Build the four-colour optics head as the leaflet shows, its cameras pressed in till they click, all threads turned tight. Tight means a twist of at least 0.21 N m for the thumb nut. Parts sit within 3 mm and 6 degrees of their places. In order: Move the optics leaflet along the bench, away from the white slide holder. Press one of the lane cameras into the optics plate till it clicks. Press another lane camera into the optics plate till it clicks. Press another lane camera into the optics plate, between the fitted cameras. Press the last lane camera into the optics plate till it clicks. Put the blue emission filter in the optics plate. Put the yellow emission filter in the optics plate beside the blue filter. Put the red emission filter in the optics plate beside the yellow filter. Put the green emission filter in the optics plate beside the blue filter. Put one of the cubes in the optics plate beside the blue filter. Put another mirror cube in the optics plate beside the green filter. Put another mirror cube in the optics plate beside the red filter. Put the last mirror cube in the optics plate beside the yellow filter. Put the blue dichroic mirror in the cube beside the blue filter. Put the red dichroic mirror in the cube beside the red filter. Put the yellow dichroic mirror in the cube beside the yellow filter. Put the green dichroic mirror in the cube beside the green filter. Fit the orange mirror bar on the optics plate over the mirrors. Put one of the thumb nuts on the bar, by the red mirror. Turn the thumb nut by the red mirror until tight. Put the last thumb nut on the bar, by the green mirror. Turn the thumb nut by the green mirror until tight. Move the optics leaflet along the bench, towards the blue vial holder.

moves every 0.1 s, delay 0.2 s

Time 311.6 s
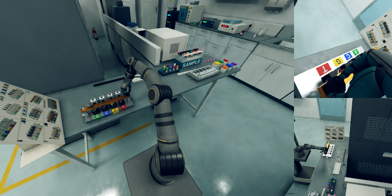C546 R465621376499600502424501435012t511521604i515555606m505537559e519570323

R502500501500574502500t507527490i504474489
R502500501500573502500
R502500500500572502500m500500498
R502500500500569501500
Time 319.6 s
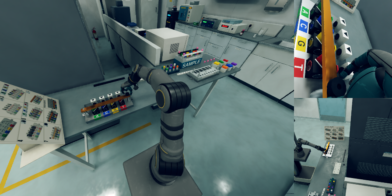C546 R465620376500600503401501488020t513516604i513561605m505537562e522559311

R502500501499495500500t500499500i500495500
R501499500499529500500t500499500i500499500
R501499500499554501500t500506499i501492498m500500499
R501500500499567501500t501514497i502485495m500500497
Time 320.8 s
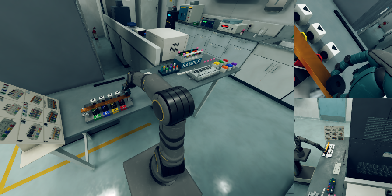C546 R466621376500600500450500586006t505526602i527552604m505537556e516550289

R500499501501557500500t516520492i497476489
R500499501501564500500t511522492i501477490m500501498
R499499500501570500500
R498499501501572500500t502520493i503479492m500501499
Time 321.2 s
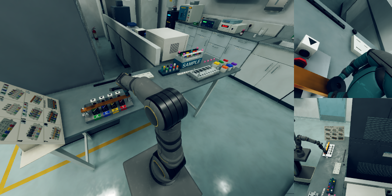C546 R466621376499600500508500600011t517522604i514556605m506537554e510551290

R498499501501573500500t500509498i502491498
R498499501501572500500t499500500i501501500m500499501
R498499501501540500500t500499500i501502500
R499499500500495499500i501502500
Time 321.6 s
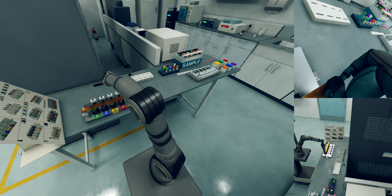C546 R466621377498600501578501563013t517521604i513556605m505538553e496560301

R501499500500456499500t501499500i500502500
R501499499500436499500t501496500i500503500
R501499499501429499500t498494500i500507500m500500504
R500500499501428499500t496495500i499505500m500500505
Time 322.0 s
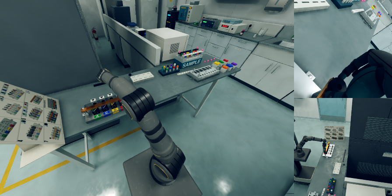C546 R465621377499600501569500573016t518519604i513560605m506537553e500557297

R500499499501432499500m500501506
R500500500501439499500t497499500m500500505
R501499501501445500500m500500504
R501499501501448500500
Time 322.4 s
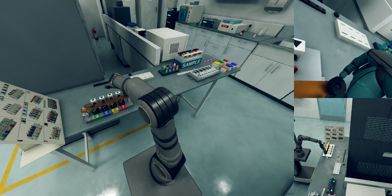C546 R465621376500600500497500600024t514514604i513565605m506537560e512551289

R502499502501450500500t499500500
R501498503501449500500e514502515
R500498503501445500500
R500498503500440501500
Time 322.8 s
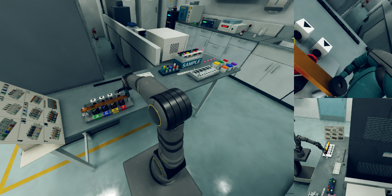C546 R465621376501600501448500585024t513514604i512565605m506537562e517550290

R499498502500434501500
R499498501499430502500
R499498501499428501500
R500499501499427501500t500501500i500499500
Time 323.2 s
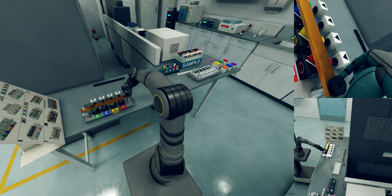C546 R465621376501600502403501523024t513514604i512565605m506537562e520554302

R501499501499427500500t500505500i500495500
R502500501499429500500
R502501501499446500500i500495500
R502501500499469500500t500504500i500495500
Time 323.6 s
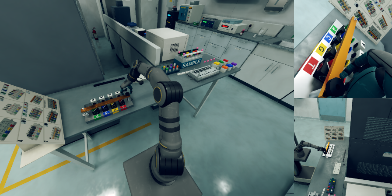C546 R465620376499600503417501444019t513517604i512561605m506537562e518569322

Ri500495500
Rt500503500i501500500
R501500500i501496499
Rt501513497i502486496m500500498
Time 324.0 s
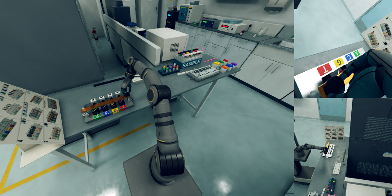C546 R465621376499600502435501424016t513519604i512559606m506537562e514576327

R501500500500508500500t502522493i503476492m500500497
R501499500500530500500t502516495i503482495
R501499500499551500500t502514496i502485496m500500497
R501499500499566501500t503517495i503483495m500500497
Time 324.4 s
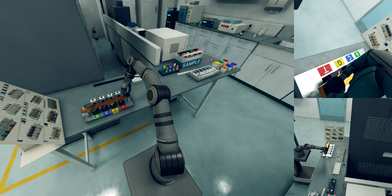C546 R465621376499600502432501427013t512521604i512557605m506537560e516573325

R501499500499571501500t504520494i503480493
R501499500500573502500t504523492i503479492m500500497
R502499499500574502500t505526491i504477491
R502500499500574501500m500500498
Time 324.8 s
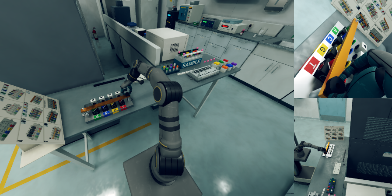C546 R465621377500600501401500489013t511521604i513556605m506537557e521558309

R501500499500571501500i503477491m500500498
R500499497500563502500t509524492i496476490
R499499498501556502500e486493472
R500499500501552502500t512523492m500501499
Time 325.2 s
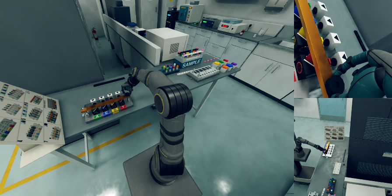C546 R465621377501600500424500565010t507523603i520556605m506537554e518551292

R499499500500552501500i505476491
R498499500501552501500
R497499500501557501500
R495499500502563501500i495474488
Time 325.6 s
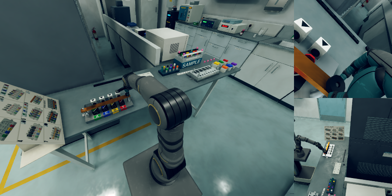C546 R466621376500600500475500597012t513522604i518557606m506538553e513550288

R496498501501568500500t511523491i492474488
R497498501501572500500
R499499501501573500500t514524490i499476489
R500499500501573500500i502478491
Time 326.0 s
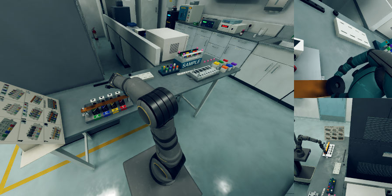C546 R466621377499600500553501585012t512522604i515556605m506538553e503554294

R500499499500559500500
R500499500500536500500
hold
R501499500500500500500
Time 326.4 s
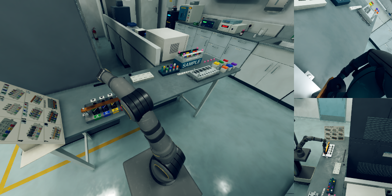C546 R465621376499600501594501535012t513522604i516556605m506538553e491565304

hold
hold
hold
Rt512525490
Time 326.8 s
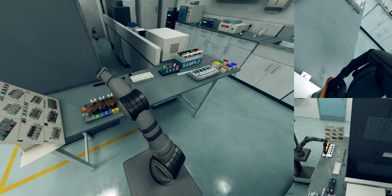C546 R465621377499600501595501532012t512522604i516556605m506538553e491565304

Rt511524491
Rt506512497i500489497
R501498500t499500500i500501500
Rt500499500
Rt500499500i500502500
Rt501498500i500502500
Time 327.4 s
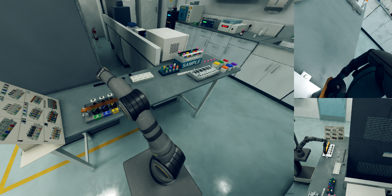C546 R465621376499600501595500532015t512520604i516558605m506538553e491565304

Rt501497500i500503500
Rt501491500i499508500m500499504
Rt500493500i498506500m500500505
Rt500496500m500500505
R501497500i498502500m500500505
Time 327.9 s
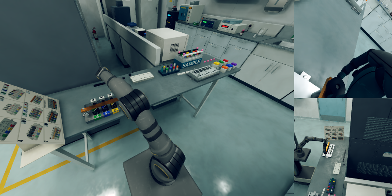C546 R465621376499600501595501532023t513515604i515563605m506537555e491565304

R501489500i499501500m500499504
R501481502500498500500m500499504
R501480510500492500500
R502485519500486500500
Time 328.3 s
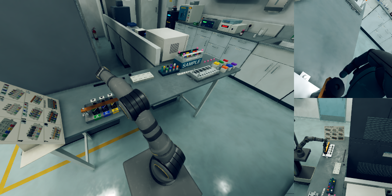C546 R465618377499600502595501532026t512512604i513566605m506536561e491565304

R503493528500481500500
R504499532500478500500
R503504534500477500500
R503507535500477500500
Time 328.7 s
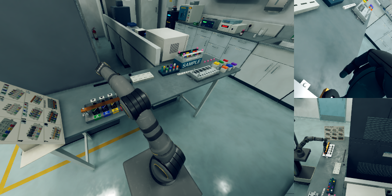C546 R466614383499600501589501546026t512512604i513566605m506536562e492565306

R503508536500477500500
R503509536500476500500
R504510535500476500500
R504510535501476500500
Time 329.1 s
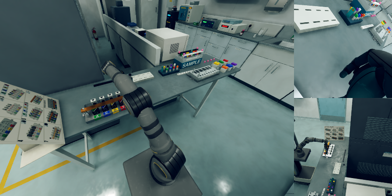C546 R466617394499600500573501568026t512512604i513566605m506536562e494567310

R504510535501477500500
R503511535501477500500
R503511535500476500500
R503511534500476500500
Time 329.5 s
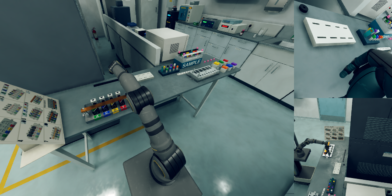C546 R467620406500600500552500585026t512512604i513566605m506536562e496570315

R503510534500476500500
R503510533501478501500
R503508528501482501500
R503506521501486501500
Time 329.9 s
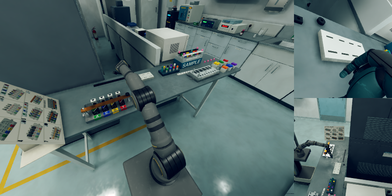C546 R468624418500600499524501597026t512512604i513566605m506536562e499576322

R502503512
R501501506
R500500502500499500500
hold
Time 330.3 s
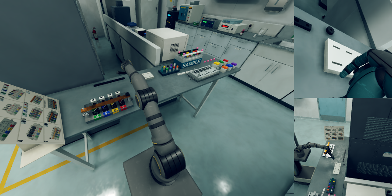C546 R469626423500600500512500599026t512512604i513566605m506536562e501580326

hold
hold
B504499500
B514497500
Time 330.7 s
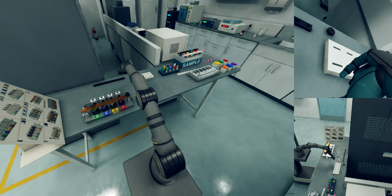C546 R469626424500600500512500599026t512512604i513566605m506536562e501580326

B529495500
B542492500
B552490500
B558488499
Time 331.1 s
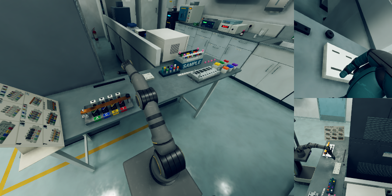C546 R468625424500600500512500599026t512512604i513566605m506536562e500580329

B561488499
B560489500
R500500500 B554490500
B545491499
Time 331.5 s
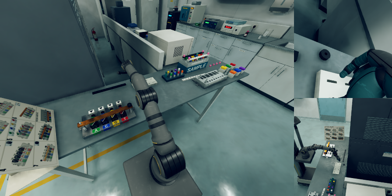C546 R468626424500600500512500599026t512512604i513566605m506536562e500580329

B532493499
B518496500
hold
hold
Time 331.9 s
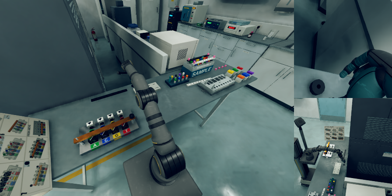C546 R469627423500600499512501599026t512512604i513566605m506536562e501580325

hold
hold
hold
hold
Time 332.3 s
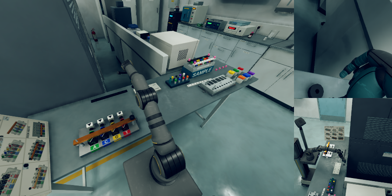C546 R468626424500600500512500599026t512512604i513566605m506536562e501580326

R500507501
R499515503
R499527504
R498533504
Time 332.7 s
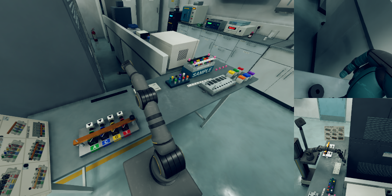C546 R468628424500600500512500599026t512512604i513566605m506536562e501581326

R499533503
R499528502t500503500i499497500
R500523501t500505500i499495500
R501518500i500495500
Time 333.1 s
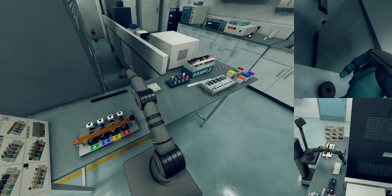C546 R468639425500600500512500599024t513513604i513565605m506536562e500584328

R501512500t500504500i500494500
Rt500504500i500494500
Ri500494500
Rt500504500i500494500
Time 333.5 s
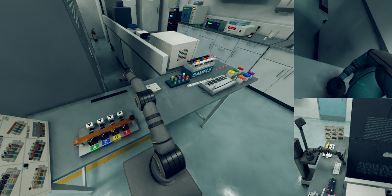C546 R468643425500600500512500599017t513518604i512559605m506536562e499585328

Rt500501500i500497499
Rt501508499i502491498m500500498
Rt501514496i502486495m500500497
Rt501517496i502485495
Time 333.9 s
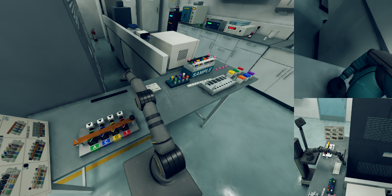C546 R468643425500600500512500599014t513519605i513556605m506536562e499585328

R500494500t501517496i502484495m500500497
R500484500500499500500t501517496m500500497
R498470494500496500500
R494459483500493500500m500500497
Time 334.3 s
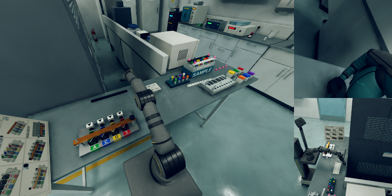C546 R468642425500600500512500599013t513520604i512555605m506536558e499585328

R488455470500491500500
R482460457500489500500
R478469448500488500500i503483495m500500498
R476477442500488500500
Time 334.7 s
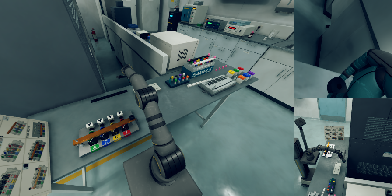C546 R464627415500600500501500600013t513520604i512555605m506536555e501573321

R475483439499488500500
R474488437499489500500m500501499
R474492437499489500500
R474493437499488500500
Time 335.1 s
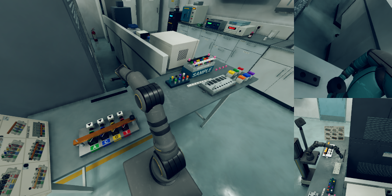C546 R455622395500600501488499599013t513520604i513555606m506537554e504560307

R474494437499488500500
R474493437499488500500
R474494437499488500500
R474493438499488500500
